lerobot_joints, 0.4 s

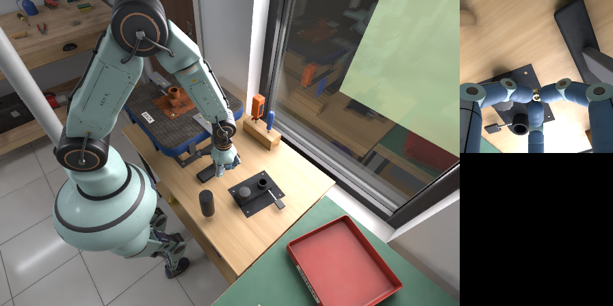R joints 27 28 127 5 22 -61, 337 -178 139, -1 0 -100, 87 49 -1, 10, tips 0 -13 132, 11 6 132, -12 6 131. Torso joints 316. Base. Camera 12 -586 916, 40 46 -79, 75 -66 0
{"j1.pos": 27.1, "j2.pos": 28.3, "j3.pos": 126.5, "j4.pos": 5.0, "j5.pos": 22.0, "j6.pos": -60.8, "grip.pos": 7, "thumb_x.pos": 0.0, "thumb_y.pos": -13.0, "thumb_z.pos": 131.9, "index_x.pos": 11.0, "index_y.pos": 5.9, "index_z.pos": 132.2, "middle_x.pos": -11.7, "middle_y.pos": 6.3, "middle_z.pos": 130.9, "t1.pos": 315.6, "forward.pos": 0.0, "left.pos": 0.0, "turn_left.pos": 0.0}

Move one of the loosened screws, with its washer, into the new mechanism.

{"j1.pos": 30.1, "j2.pos": 42.2, "j3.pos": 118.8, "j4.pos": 8.6, "j5.pos": 15.3, "j6.pos": -68.3, "grip.pos": 0, "thumb_x.pos": 0.0, "thumb_y.pos": -11.8, "thumb_z.pos": 130.9, "index_x.pos": 9.4, "index_y.pos": 5.0, "index_z.pos": 131.2, "middle_x.pos": -8.5, "middle_y.pos": 4.0, "middle_z.pos": 128.4, "t1.pos": 315.6, "forward.pos": 0.0, "left.pos": -0.1, "turn_left.pos": 0.0}
